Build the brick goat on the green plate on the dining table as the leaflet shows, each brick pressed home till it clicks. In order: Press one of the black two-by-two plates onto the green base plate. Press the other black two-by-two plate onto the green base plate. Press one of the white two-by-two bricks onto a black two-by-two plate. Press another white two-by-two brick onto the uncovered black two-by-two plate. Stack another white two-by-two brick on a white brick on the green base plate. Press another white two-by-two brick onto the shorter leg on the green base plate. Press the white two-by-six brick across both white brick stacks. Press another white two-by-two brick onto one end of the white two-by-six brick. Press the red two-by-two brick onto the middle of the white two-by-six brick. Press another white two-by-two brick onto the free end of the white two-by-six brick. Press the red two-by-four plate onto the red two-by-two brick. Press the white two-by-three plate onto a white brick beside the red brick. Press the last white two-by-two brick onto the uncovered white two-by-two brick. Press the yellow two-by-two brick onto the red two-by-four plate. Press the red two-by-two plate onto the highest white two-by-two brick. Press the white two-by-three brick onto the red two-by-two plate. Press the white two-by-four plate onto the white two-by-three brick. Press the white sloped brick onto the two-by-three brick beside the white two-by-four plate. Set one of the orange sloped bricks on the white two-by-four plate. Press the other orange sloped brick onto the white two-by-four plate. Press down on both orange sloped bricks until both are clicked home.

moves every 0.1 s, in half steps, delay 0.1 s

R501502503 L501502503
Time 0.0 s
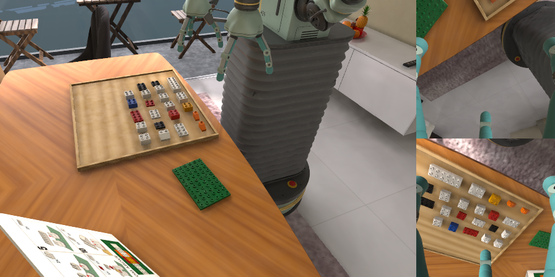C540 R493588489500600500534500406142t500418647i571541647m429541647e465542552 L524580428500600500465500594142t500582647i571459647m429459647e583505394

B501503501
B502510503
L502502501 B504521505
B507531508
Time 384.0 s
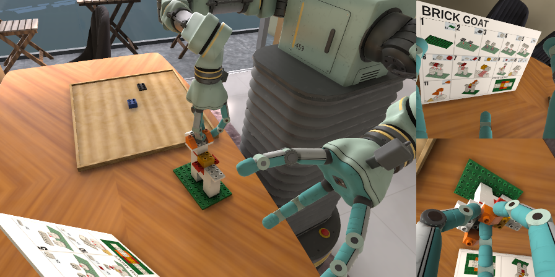C540 R503607389500600498556498417018t500484646i516509646m485508645e479553457 L525569301418539458446424536142t500582647i571459647m429459647e643543313

Rm498502501
hold
R501500503
R501486503m498502502
R499470502
R487460501m499501501
R474462500502500501500m501499500
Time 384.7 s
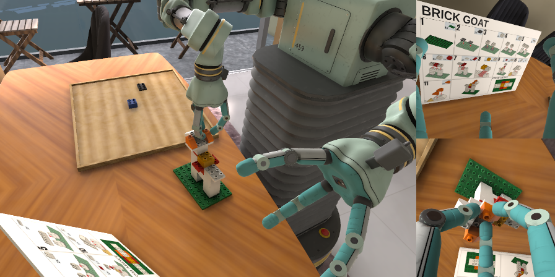C540 R503604389500600498556498417020t500484646i516509646m483510647e479552457 L525569301418539458446424536142t500582647i571459647m429459647e643543313

R465474500504502500500t500499500m501499499
R465488500t500498500i501500500
R473496502i501501500
Rt500498501m499500500
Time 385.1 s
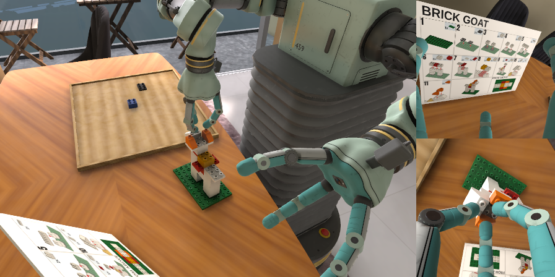C540 R497600389500600500556500417020t500482646i516509646m484510646e479547457 L525569301418539458446424536142t500582647i571459647m429459647e643543313

hold
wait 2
R502504501t500492500i507504500m493504500
R502506501
R502510501t500493500
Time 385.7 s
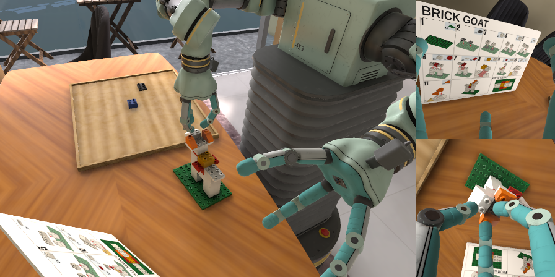C540 R496600389500600500556500417025t500479647i518510646m482510646e479547457 L525569301418539458446424536142t500582647i571459647m429459647e643543313

R501514503
R501516503
R501518503
R501518503
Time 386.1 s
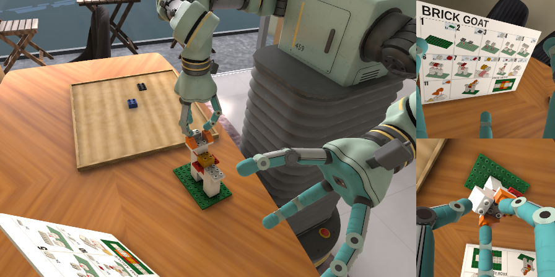C540 R496602389500600500556500417038t500473647i523514646m477513646e479548457 L525569301418539458446424536142t500582647i571459647m429459647e643543313

R500520504m499501501
hold
R500518504
R500514504502500501500i501501502m498502502
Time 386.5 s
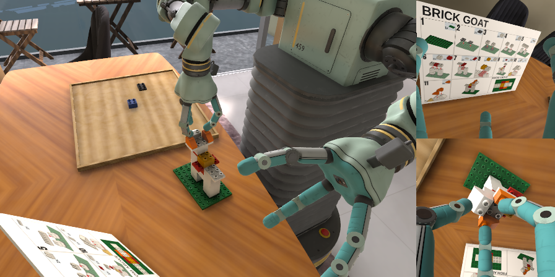C540 R496602389500600499556499417038t500472647i523513645m477513645e479549457 L525569301418539458446424536142t500582647i571459647m429459647e643543313

R500510504i501502502
R500504504
R500496504m498503502
R501488503
R501482503
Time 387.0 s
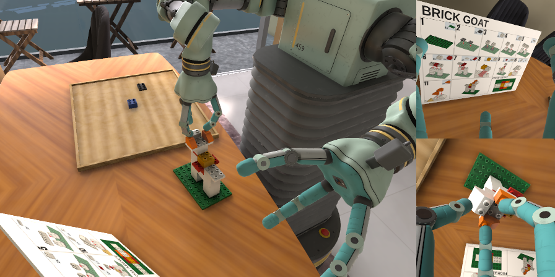C540 R496602389500600500556500417038t500472647i523514647m477514646e479548457 L525569301418539458446424536142t500582647i571459647m429459647e643543313

R501482503m499500500
Ri500499500m500499500
Ri500499499m501499499
Rm501499499
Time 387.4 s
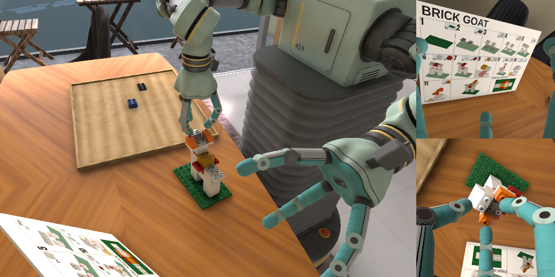C540 R496599389500600500556500417041t500472647i524515647m475515647e479546457 L525569301418539459446424536142t500582647i571459647m429459647e643543313

R501500503
hold
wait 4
R506474507t500492500i507504500m493504500
R511450509t500483500i514508500m485508500
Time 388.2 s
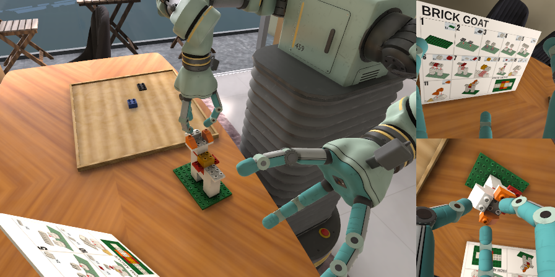C540 R496599389500600500556500417039t500472647i524514646m476514647e479546457 L525569301418539458446424536142t500582647i571459647m429459647e643543313

R530428522t500476500i521512500m479512500
R549426534t500474500i524514500m476513500
R560432543t500473500i525514500m476514500
R559444545t500472500i525514500m475514500
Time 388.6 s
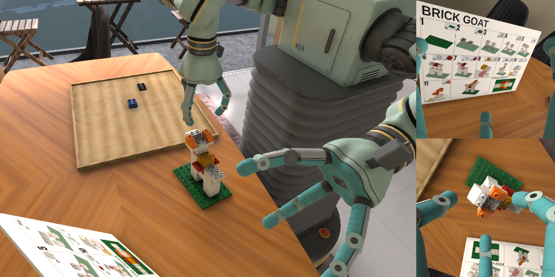C540 R499591390500600500556500417075t500453647i539522647m461523647e480540458 L525569301418539458446424536142t500582647i571459647m429459647e643543313

R549458538t500480500i520512499m479512499
R539470530t500488499i513508499
R524482519t500493499
Rt500496499
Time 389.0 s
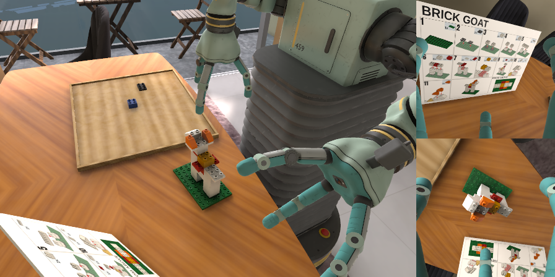C540 R508581397500600500556500417142t500421647i569540647m430540647e480535460 L525569301418539458446424536142t500582647i571459647m429459647e643543313

Rt500499499
Rt500501500
hold
hold
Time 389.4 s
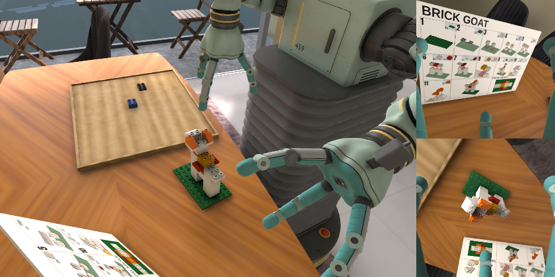C540 R510580398500600500556500417142t500418646i571541646m429541646e480534461 L525569301418539458446424536142t500582647i571459647m429459647e643543313

hold
hold
hold
hold
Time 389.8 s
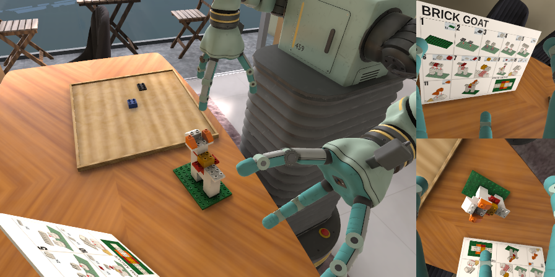C540 R510580398500600500556500417142t500418646i571541646m429541646e480534461 L525569301418539458446424536142t500582647i571459647m429459647e643543313

hold
hold
hold
hold
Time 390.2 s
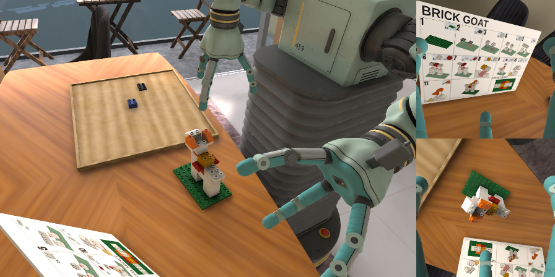C540 R510580398500600500556500417142t500418646i571541646m429541646e480534461 L525569301418539458446424536142t500582647i571459647m429459647e643543313

done
